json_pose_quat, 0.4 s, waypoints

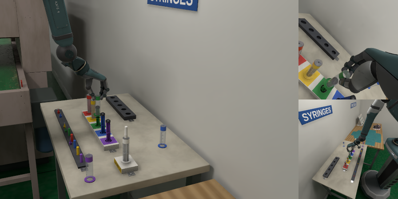R 526 -83 155, 5 0 -100, 97 -22 5, 13, tips 17 33 123, 26 62 125, 7 60 125. Base. Camera -145 -1120 597, 64 69 -34, 74 -67 3
{"arm": {"position": [0.526, -0.083, 0.155], "rotation": [0.015, 0.782, 0.622, 0.020], "gripper": 0.013, "thumb": [0.017, 0.033, 0.123], "index": [0.026, 0.062, 0.125], "middle": [0.007, 0.060, 0.125]}, "base": [0.000, 0.000, 0.000]}

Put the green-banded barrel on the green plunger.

{"arm": {"position": [0.525, -0.083, 0.117], "gripper": 0.000, "thumb": [0.017, 0.055, 0.115], "index": [0.022, 0.048, 0.120], "middle": [0.005, 0.047, 0.119]}, "base": [0.000, 0.000, 0.001]}
